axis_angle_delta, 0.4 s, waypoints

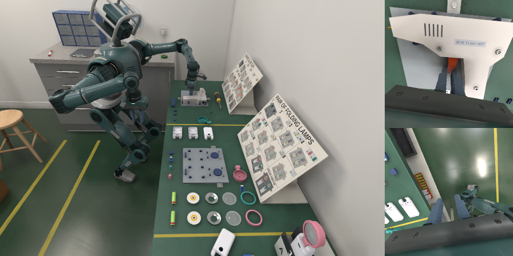R 330 -409 120, 0 1 -100, -98 -19 -1, 29. L 478 83 30, -2 -1 -100, 13 -99 0, 11. Base. Camera 761 -1130 695, -17 78 -61, 97 24 4

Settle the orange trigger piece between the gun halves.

right position: 0.0 0.0 0.0
left position: 0.2 -0.5 0.4; rotation: -0.16 0.64 0.75 7.6; gripper: 0.9
base: 0.0 0.0 0.0
